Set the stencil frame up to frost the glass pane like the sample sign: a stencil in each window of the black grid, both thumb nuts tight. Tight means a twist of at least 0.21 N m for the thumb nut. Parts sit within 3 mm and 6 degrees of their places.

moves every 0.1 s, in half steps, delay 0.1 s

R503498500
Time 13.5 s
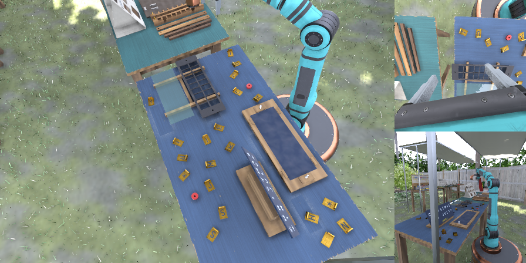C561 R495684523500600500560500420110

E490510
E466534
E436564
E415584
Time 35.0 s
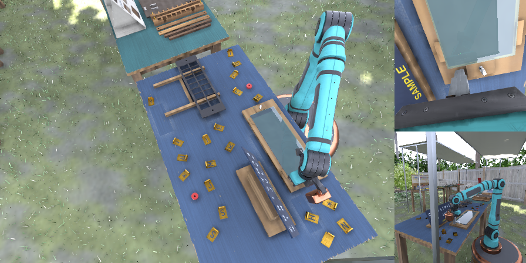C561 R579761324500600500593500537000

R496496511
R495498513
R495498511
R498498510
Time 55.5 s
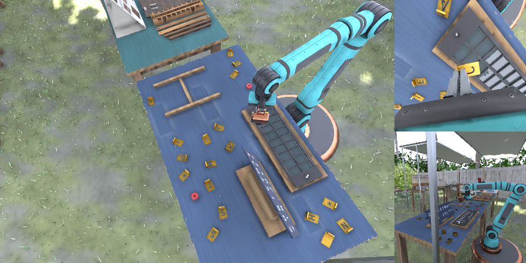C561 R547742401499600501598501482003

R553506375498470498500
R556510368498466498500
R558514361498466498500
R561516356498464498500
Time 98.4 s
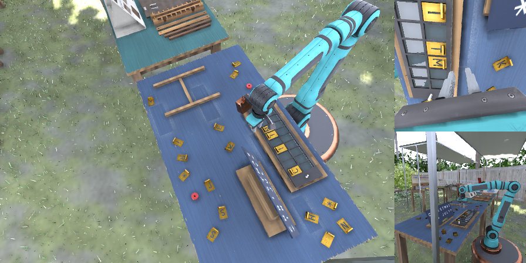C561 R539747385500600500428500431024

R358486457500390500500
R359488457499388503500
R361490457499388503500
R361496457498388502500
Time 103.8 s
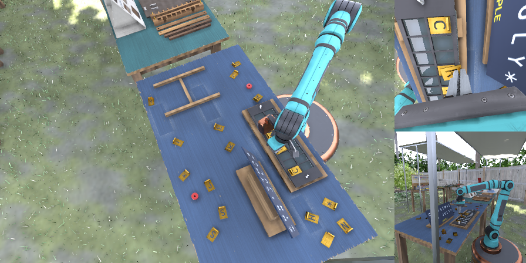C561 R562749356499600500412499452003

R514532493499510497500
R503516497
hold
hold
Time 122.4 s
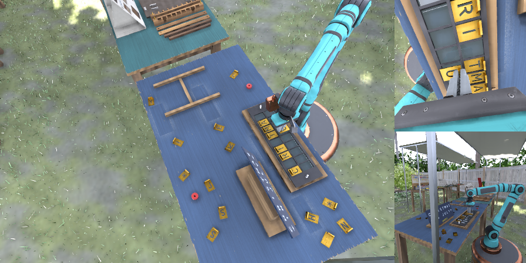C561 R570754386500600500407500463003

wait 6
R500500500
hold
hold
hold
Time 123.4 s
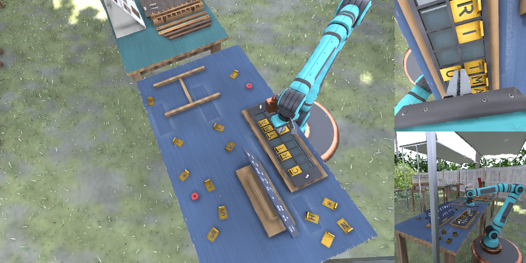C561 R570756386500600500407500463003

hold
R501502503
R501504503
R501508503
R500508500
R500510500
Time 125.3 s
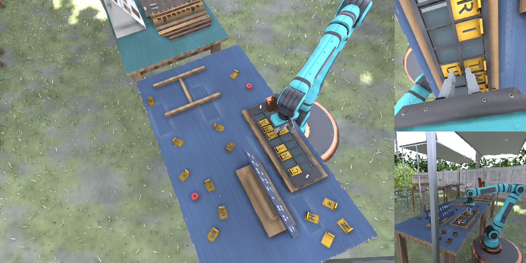C561 R569754388500600500408500462024

R463458593500486500500
R463478598502486501500
R463488598502486501500
R462490595502486501500
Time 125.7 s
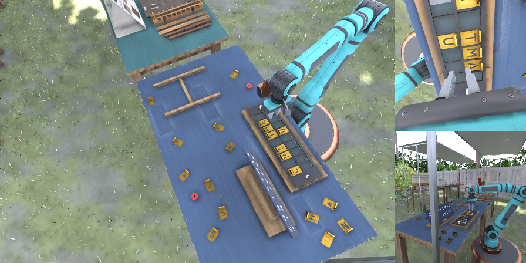C561 R562747405501600499411500454024

R462490593502486501500
R463490591503488502500
R464490593503488502500
R462492592503488502500
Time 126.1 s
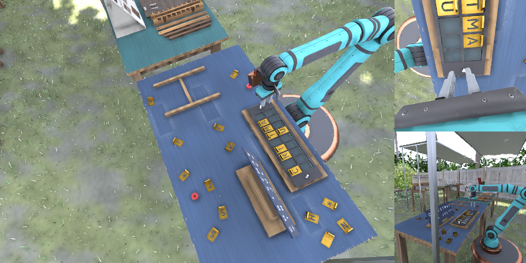C561 R555745421501600499415500447024

R461494594502486501500
R460496596502486501500
R460498599502486501500
R457502602503486502500
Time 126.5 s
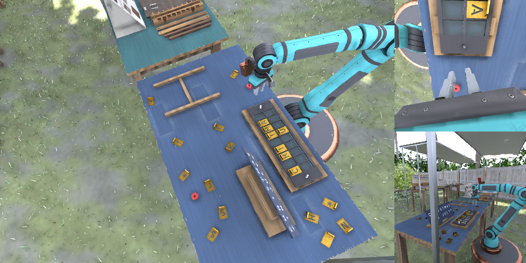C561 R548744438501600499420500440024

R455508607504486501500
R454510614504484501500
R452512622503482500500
R449512629501482501500
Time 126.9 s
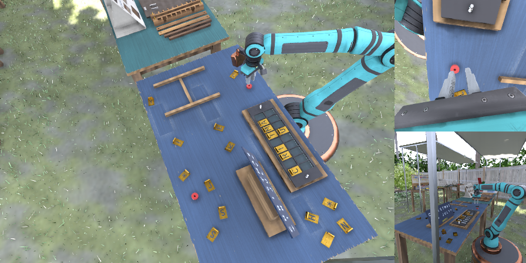C561 R540745458500600499426499432024

R446514636503482500500
R446520633503482500500
R453538616503484500500
R465552590503486500500
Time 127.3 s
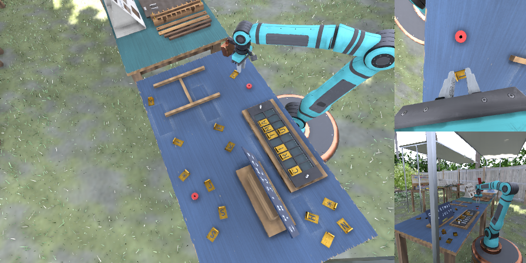C561 R531748481500600499435499424024

R481556555
R493546526
R501526507
R500510500501500502500
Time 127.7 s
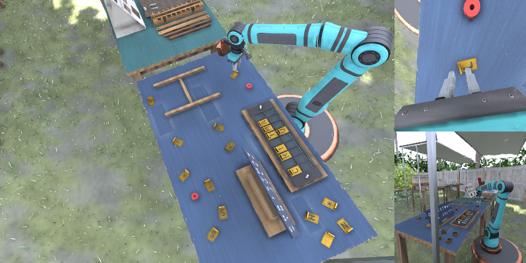C561 R527758491500600500438500421024

hold
hold
hold
R503510500
R503520500
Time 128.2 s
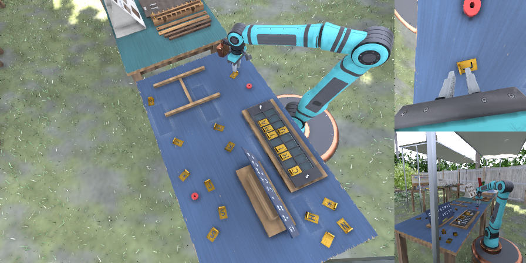C561 R527758490500600500438500421024

R501530502500498500500
R501528502
R501518502
R503506500
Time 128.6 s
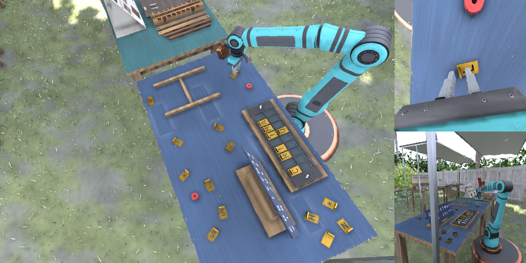C561 R527763491500600500439500421024

hold
hold
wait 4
R504498502
hold
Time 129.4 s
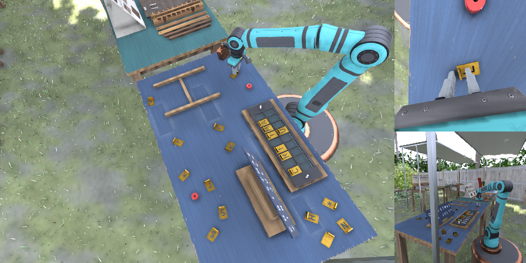C561 R527764491500600500439500421024

hold
hold
R501498502500500500476
hold
hold
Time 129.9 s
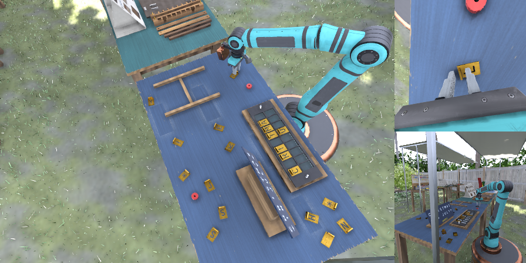C561 R527764491500600500439500421019

hold
R503494500
R503480500
R503456498500498500500
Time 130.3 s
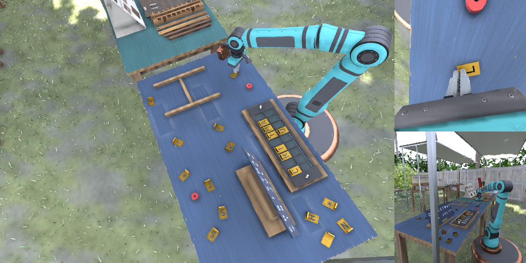C561 R527764491500600500439500421003

R510422480500484500500
R519400455500466500500
R538414416500434500500
R551444382498410501500
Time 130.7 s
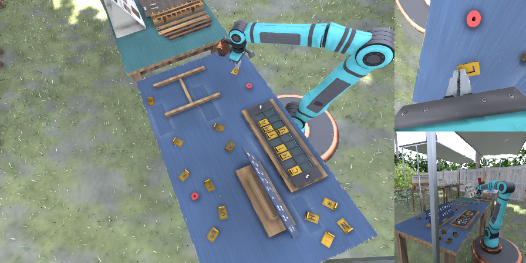C561 R529750486500600501450501413003

R558470364497396499500
R557480365498394499500
R555486374498400498500
R549488384496408500500
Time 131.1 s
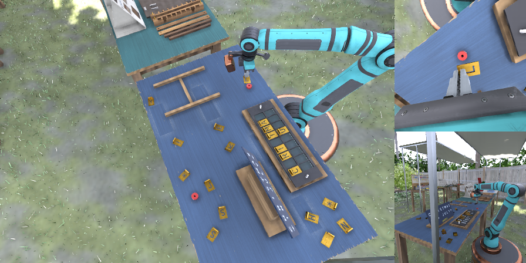C561 R539744462500600502513502401003

R547492391496414499500
R544496397496418499500
R542500402496422498500
R539504406496424499500
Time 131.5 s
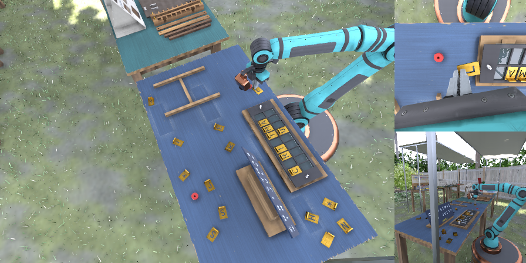C561 R547743442500600501562501422003

R538506407497426500500
R538508406497428500500
R536510408499428498500
R538510408496428497500
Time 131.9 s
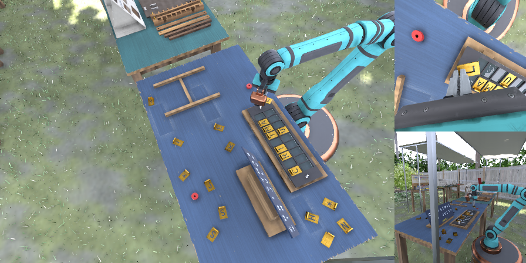C561 R554744425499600501591501459003

R537510408497428499500
R538510408498428499500
R537520406498428498500
R540534403498426498500
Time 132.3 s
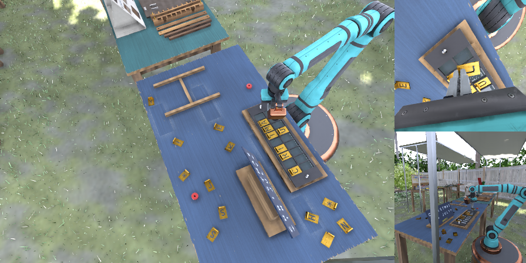C561 R561746408499600501600501504003

R531548421498438498500
R521552451498462498500
R508540482
hold
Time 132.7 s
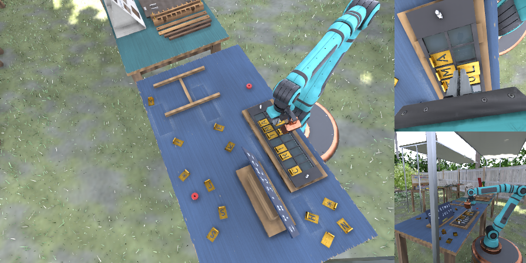C561 R566754396500600501593500537003

R500506500
hold
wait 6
R500500500
R501502498500498500500
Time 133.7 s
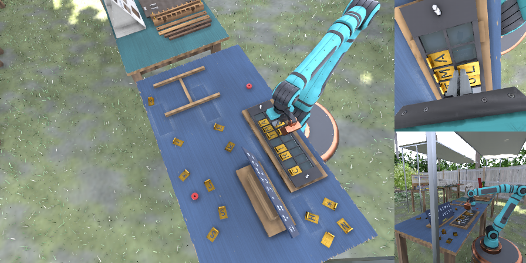C561 R566756395500600500593500537003

R501504498
R501506498
R500508500
R500510500
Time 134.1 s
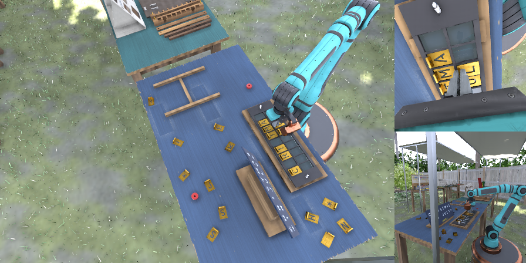C561 R566757395500600500593500538003

R500510500
hold
hold
hold
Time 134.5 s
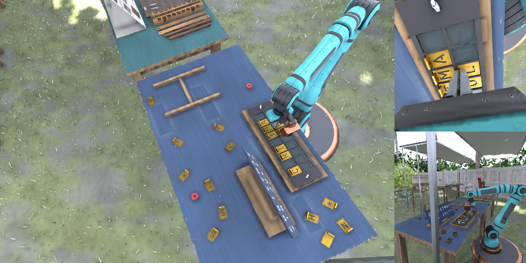C561 R566758395500600500593500538003

R502498501
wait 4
R500500500500500500521
hold
hold
hold
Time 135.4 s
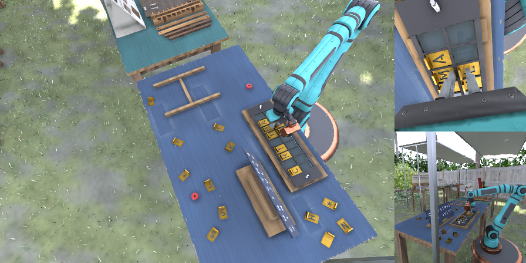C561 R566758395500600500593500538024

R500494500
R497478501
R487462499500504500500
R453446494500518500500
R415442488500532500500
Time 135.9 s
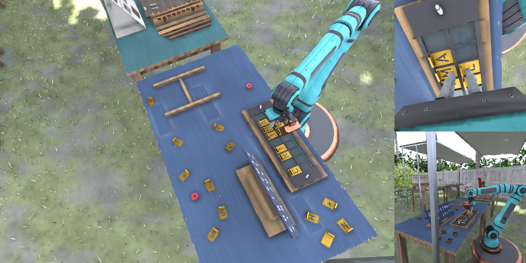C561 R565754395500600500593500536024

R377456481500544500500
R358472479500550500500
R349484479502552500500
R347486479502554502500
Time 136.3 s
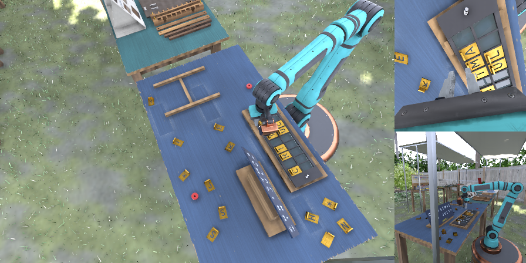C561 R543746391501600499600499509024

R349488476502554502500
R353488467500556502500
R364492444500558502500
R380498417500558502500
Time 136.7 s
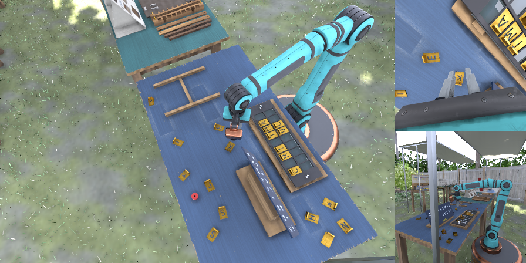C561 R515744386501600500597499475024

R404504390501556502500
R424508371501556502500
R437510361501554502500
R442512359499554503500
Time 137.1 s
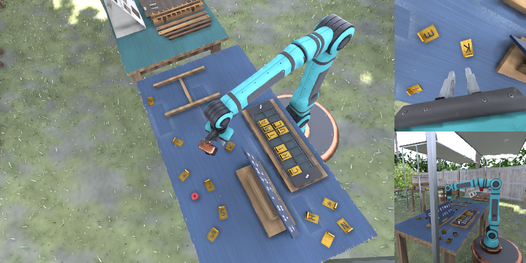C561 R497745366501600500581499442024

R443512359498552501500
R446516362499552501500
R451530375499546501500
R462546398499538502500
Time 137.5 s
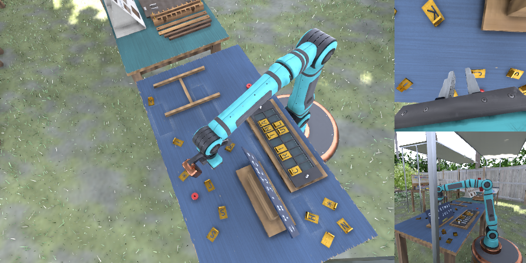C561 R486748341500600500558500418024

R478552438499522502500
R491548472
R498528495497502501500
hold
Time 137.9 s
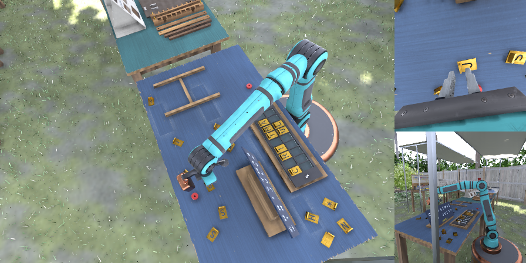C561 R482757330500600501546500411024

hold
R502498501500500500500
R502498501
R502500501
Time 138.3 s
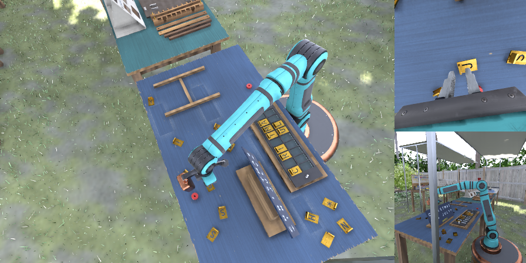C561 R482758330500600500546500411024

R501510503
R501520503500502500500
R499528502
R500526500
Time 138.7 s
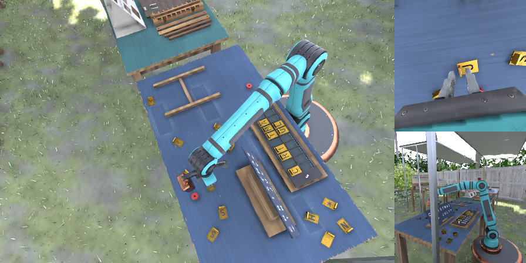C561 R482761330500600500545500411024

R502516501
hold
hold
hold
hold
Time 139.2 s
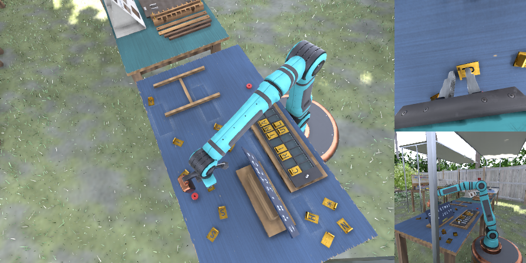C561 R482764330500600500545500411024

hold
hold
hold
R501496503
hold
hold
hold
R502498501500500500476
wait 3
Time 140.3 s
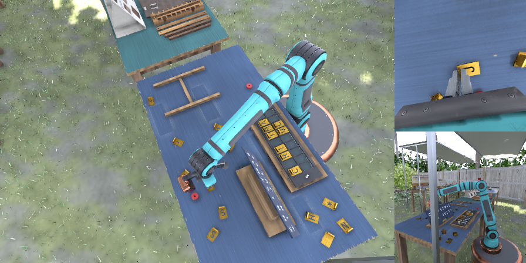C561 R482764330500600500545500411004

R501494503
R501476503
R501450503
R502408501
